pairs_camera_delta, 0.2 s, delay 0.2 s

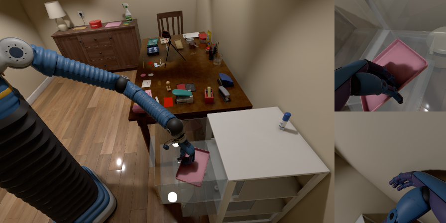R -276 236 229, 86 -30 41, 50 65 -57, 116, tips 15 -27 139, 23 111 142, 6 111 142, -11 111 137. L 83 276 974, -19 71 68, -90 -39 17, 19, tips 15 -25 144, 23 -59 142, 6 -59 142, -11 -58 137. Camera 1103, -10 -74 -67

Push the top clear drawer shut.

R: position x=+0 y=+0 z=+0 rotation rx=+0.0 ry=+0.1 rz=-0.1 | L: position x=-5 y=-42 z=-37 rotation rx=-1.5 ry=+2.2 rz=-3.4 grip=+6 thumb thumb_x=+0 thumb_y=+3 thumb_z=+0 index index_x=+0 index_y=-3 index_z=+0 middle middle_x=-1 middle_y=-3 middle_z=+0 ring ring_x=+0 ring_y=-4 ring_z=+0
